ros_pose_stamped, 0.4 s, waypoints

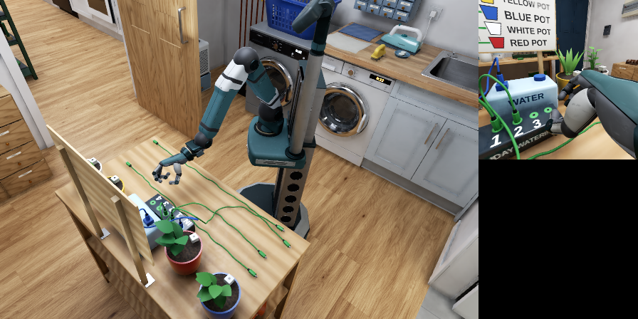R 470 430 108, 12 74 -66, 97 7 25, 13, tips 17 27 106, 18 67 108, 6 44 74. Base. Camera 171 1245 1038, 1 -73 -69, -100 -6 4
pose: {position: {x: 0.4702, y: 0.4296, z: 0.1076}, orientation: {x: -0.585, y: -0.700, z: -0.352, w: 0.209}}
gripper: {position: 0.0134}
thumb: {thumb_x: 0.0171, thumb_y: 0.0270, thumb_z: 0.1062}
index: {index_x: 0.0175, index_y: 0.0670, index_z: 0.1080}
middle: {middle_x: 0.0062, middle_y: 0.0437, middle_z: 0.0744}
base: {forward: 0.0000, left: 0.0000, turn_left: 0.000}

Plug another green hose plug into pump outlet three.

pose: {position: {x: 0.5025, y: 0.3355, z: 0.1316}, orientation: {x: -0.551, y: -0.789, z: -0.270, w: 0.018}}
gripper: {position: 0.0129}
thumb: {thumb_x: 0.0169, thumb_y: 0.0261, thumb_z: 0.1064}
index: {index_x: 0.0175, index_y: 0.0674, index_z: 0.1081}
middle: {middle_x: 0.0056, middle_y: 0.0438, middle_z: 0.0742}
